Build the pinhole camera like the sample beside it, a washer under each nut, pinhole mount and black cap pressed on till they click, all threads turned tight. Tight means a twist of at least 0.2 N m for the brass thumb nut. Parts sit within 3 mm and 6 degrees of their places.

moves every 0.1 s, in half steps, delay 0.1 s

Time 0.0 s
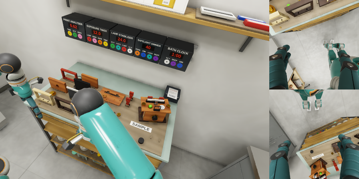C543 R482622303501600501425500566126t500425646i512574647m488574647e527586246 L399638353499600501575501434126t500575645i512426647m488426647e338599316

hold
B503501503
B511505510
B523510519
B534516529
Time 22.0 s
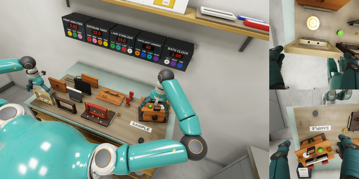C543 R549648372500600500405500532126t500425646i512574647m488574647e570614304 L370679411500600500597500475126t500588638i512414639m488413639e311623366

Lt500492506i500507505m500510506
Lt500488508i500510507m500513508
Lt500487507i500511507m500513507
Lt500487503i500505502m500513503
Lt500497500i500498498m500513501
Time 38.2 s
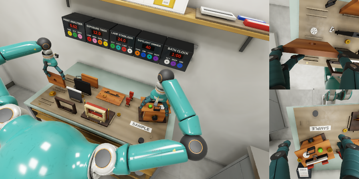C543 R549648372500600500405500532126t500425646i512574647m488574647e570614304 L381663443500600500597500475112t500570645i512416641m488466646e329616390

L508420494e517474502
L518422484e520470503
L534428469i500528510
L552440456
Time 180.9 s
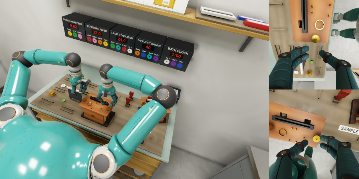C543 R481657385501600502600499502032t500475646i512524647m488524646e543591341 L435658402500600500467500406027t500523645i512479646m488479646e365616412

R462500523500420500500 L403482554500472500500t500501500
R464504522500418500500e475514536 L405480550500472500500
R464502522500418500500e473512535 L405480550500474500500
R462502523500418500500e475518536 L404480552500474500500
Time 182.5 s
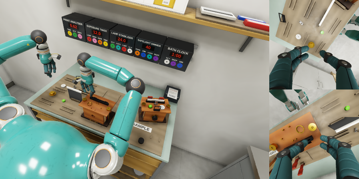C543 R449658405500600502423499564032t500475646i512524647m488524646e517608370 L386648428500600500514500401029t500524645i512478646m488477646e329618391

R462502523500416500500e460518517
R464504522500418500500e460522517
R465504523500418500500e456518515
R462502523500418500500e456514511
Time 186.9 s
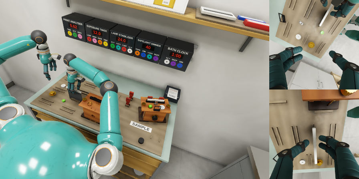C543 R424673420500600499468499405025t500478646i512521647m488520647e485625379 L386648428500600500514500401068t500549646i512464637m488464638e328618391

Lt500491491i500510495m500510495
Lt500490488i500509498m500510498
Lt500488488i500505500m500506499
Lt500490492i500505500m500505500
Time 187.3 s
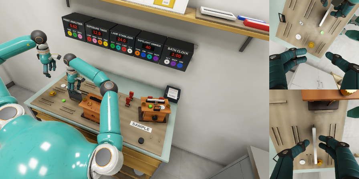C543 R424673420500600499468499405024t500479646i512520647m488520647e485625379 L386648428500600500514500401043t500536635i512476630m488476631e328618391

Rt500504500i500498500m500497500 Lt500492496i500504500m500504500
Rt500506500i500495500m500494500 Lt500494499
Rt500506500 Lt500495500
Rt500506500i500495500m500494500 Li500499500m500500499
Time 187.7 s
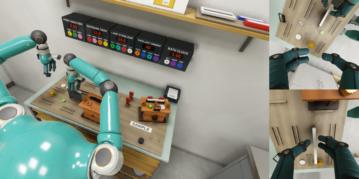C543 R424673420500600499468499405018t500483646i512518647m488517647e485625379 L386648428500600500514500401029t500526629i512480630m488480631e328618391

Rt500506500i500495500m500494500 Lt500496499i500501499m500501499
Rt500506500i500495500m500494500 Lt500496500i500501500m500501500
Rt500506500i500495500m500494500 Lt500499499
Rt500501499i500495500m500499499 Lt500499501m500500501
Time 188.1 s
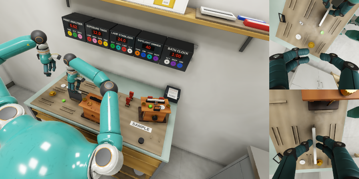C543 R424673420500600499468499405006t500489646i512512647m488511647e485625379 L386648428500600500514500401024t500522629i512481630m488481630e328618391

Rt500503499i500499500m500497499 Lt500499500
Rt500506497i500497498m500495497
Rt500510496i500496497m500493497
Rt500511495i500494497m500491497 Lt500499500
L500500503
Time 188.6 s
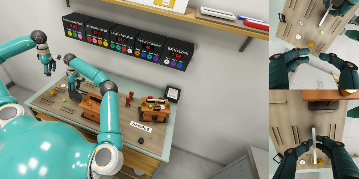C543 R424673420500600499468499405004t500490646i512511646m488511647e485625379 L386648428500600500514500401023t500521629i512481630m488481631e328618391

R500476500 L507508520500498500500
R500446500 L518520541
R501422502 L528532564500496500500
R501412502 L533540581
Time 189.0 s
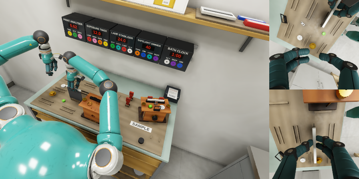C543 R424667420500600499468499405004t500490646i512511646m488511647e484623378 L388650433500600500514500401022t500520629i512481630m488481631e331619393

R506408498 L536544585501496502500
R517408492e490450480 L537544587501496502500
R539416486501500502500e528454487 L539542589502496499500
R562428479e566456488 L539542589502494499500
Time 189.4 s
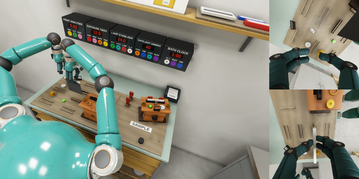C543 R425648420500600499468499405003t500490646i512511646m488511647e480613374 L395659451499600499518499402022t500520629i512481630m488481631e342623404

R584450472502500503500e602458489 L537544587
R598468467504502505500e626462481 L536546585503496500500
R605480464e628470472 L532552576503496500500
R607484463501502504500e622486469 L528556564503496500500
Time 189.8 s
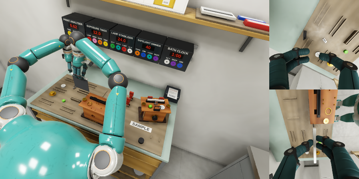C543 R442637414497600501467500406003t500490646i512511646m488511647e500604371 L402669469500600499521499402022t500520629i512481630m488481631e358627413

R604486462502502506500e615498467 L518564544
R605488464e609508462 L512568529
R603486464502500503500e600502450 L505562516
R601490465502500503500e592492439 L502554506
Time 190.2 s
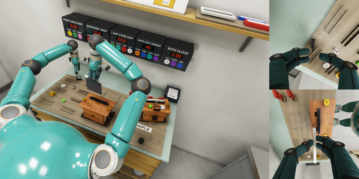C543 R464633406494600503466501406003t500490646i512511646m488511647e525602363 L407682480499600500523500403022t500520629i512481630m488481631e368633417

R574508472502500503500e570498450 L500534500
R541530485e544512475
R515530496
R503512500 L498500501
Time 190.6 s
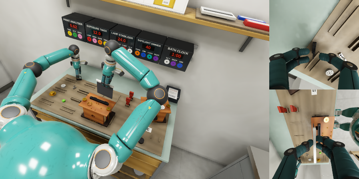C543 R480635400491599505466502406003t500490646i512511646m488511647e541603354 L407690480499600500522500403022t500520629i512481630m488481631e368637417

hold
hold
R500500500
hold
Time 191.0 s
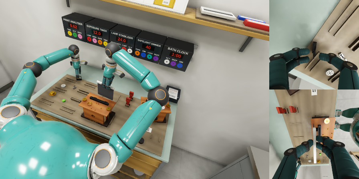C543 R481637400491600505466502406003t500490646i512511646m488511647e542604354 L407690480499600500523501403022t500520629i512481630m488481631e368637417

hold
R498500501
hold
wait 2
R484500492498500504500 L500510500500508500500
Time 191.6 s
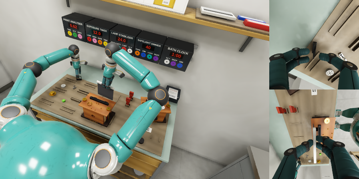C543 R481637401491600505466502406003t500490646i512511646m488511647e541604354 L407690480499600500523501403022t500520629i512481630m488481631e368637417

R468500484496498505500 L498522501500516500500
R463500480495496506500 L497534500500514500500
R467498482496496508500t500509497m500491496 L497540500500508500500
R479502488 L500540500
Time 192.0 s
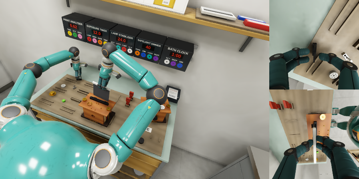C543 R474637397487599502468498405003t500490646i512511646m488511647e540604355 L407695480500600500514500401022t500520629i512481630m488481631e367639417

R492504496 L502538499
R500504500 L500528500
R500506500 L500520500
R500508500 L500510500
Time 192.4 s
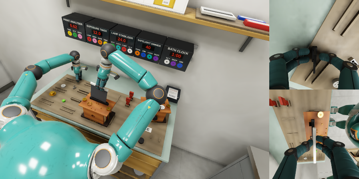C543 R473638396486599501468497405003t500490646i512511646m488510647e540604356 L406702480499600500513500401022t500520629i512481630m488481631e367642417

R500508500 L500504500
hold
hold
R508498504
R514492509
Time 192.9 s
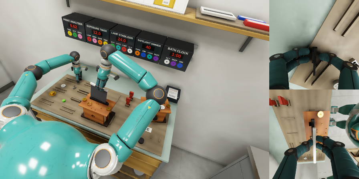C543 R472638396486599502468497405003t500490646i512511646m488510647e540605356 L407703480499600501513501401022t500520629i512481630m488481630e367643417

R524492515503500500500
R530496517504498499500e513498488
R532498519 Lt500500501
R528498517503500500500
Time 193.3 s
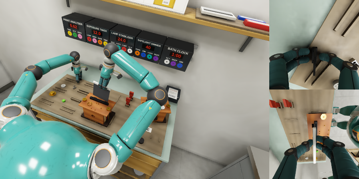C543 R477637399486599503469498405003t500490646i512511646m488510647e542605354 L407703480499600500513501401022t500520629i512481630m488481630e367643417

R517500510503500500500
hold
hold
hold
